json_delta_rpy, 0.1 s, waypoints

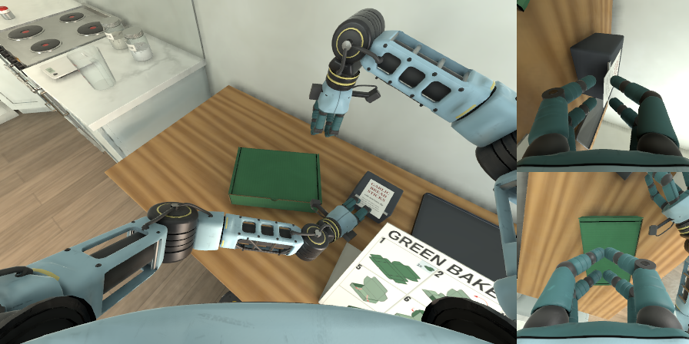R 517 -164 259, 1 3 -100, -99 11 0, 0, tips 18 -4 131, 19 9 131, -19 7 129, -19 -9 130. L 370 -295 79, 52 -79 -33, 26 -23 94, 18, tips 19 17 131, 19 -17 131, -19 -17 131, -19 17 131. Base. Head 0 56. Camera 125 -2 643, 56 0 -83, 0 -100 0

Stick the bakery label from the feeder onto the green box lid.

{"right": {"position": {"x": 0.1, "y": 0.4, "z": 0.2}, "rotation": {"roll": 0.3, "pitch": -0.4, "yaw": 0.1}, "thumb": {"thumb_x": 0.0, "thumb_y": 2.3, "thumb_z": -1.0}, "index": {"index_x": 0.0, "index_y": -4.8, "index_z": -1.9}, "middle": {"middle_x": 0.0, "middle_y": -0.5, "middle_z": -0.7}, "ring": {"ring_x": 0.0, "ring_y": 0.3, "ring_z": -0.8}}, "left": {"position": {"x": 14.0, "y": -20.0, "z": -4.0}, "rotation": {"roll": 0.1, "pitch": 0.1, "yaw": 0.0}, "thumb": {"thumb_x": 0.0, "thumb_y": 0.1, "thumb_z": 0.9}, "index": {"index_x": 0.0, "index_y": -0.5, "index_z": 0.5}, "middle": {"middle_x": 0.0, "middle_y": 0.0, "middle_z": 0.3}, "ring": {"ring_x": 0.0, "ring_y": 0.2, "ring_z": 0.4}}, "base": {"forward": 0.1, "left": -0.5, "turn_left": 0.0}, "head": {"pan": 0.7, "tilt": 0.0}}
